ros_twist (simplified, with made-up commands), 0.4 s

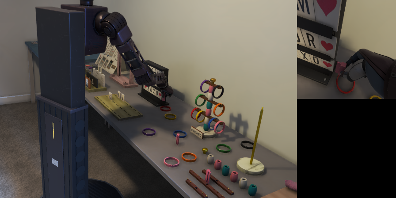R 602 -127 69, 19 38 -91, 89 -45 0, 3, tips 14 28 104, 14 49 105, 6 38 53, -8 35 47, -18 35 42. Base. Camera -969 -1150 738, 76 55 -35, 61 -79 6

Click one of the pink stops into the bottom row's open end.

twist: {linear: {x: 0.016, y: 0.041, z: -0.003}, angular: {x: -0.01, y: -0.01, z: -0.02}}
gripper: {position: 0.000}
thumb: {thumb_x: 0.000, thumb_y: 0.000, thumb_z: 0.000}
index: {index_x: 0.000, index_y: 0.000, index_z: 0.000}
middle: {middle_x: 0.000, middle_y: 0.000, middle_z: 0.000}
ring: {ring_x: 0.000, ring_y: 0.000, ring_z: 0.000}
little: {little_x: 0.000, little_y: 0.000, little_z: 0.000}
cmd_vel: {linear: {x: 0.000, y: 0.000}, angular: {z: 0.000}}
